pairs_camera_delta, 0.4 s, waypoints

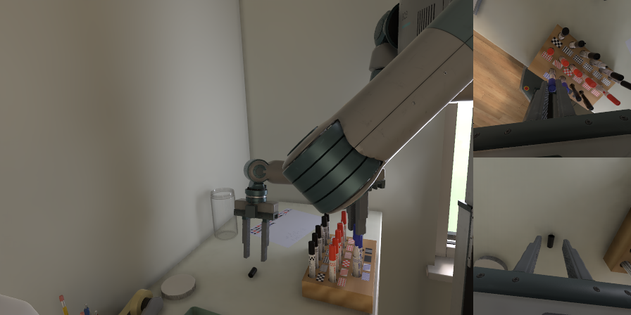R 57 298 877, -2 100 2, 89 2 -46, 46. L 305 177 728, 8 98 21, -30 -17 94, 17. Base. Camera 530, -8 -98 -21

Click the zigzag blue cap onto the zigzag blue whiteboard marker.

R: position x=-2 y=+22 z=+2 rotation rx=-0.1 ry=-1.0 rz=-0.3 grip=-20 | L: position x=+2 y=+19 z=+4 grip=-17
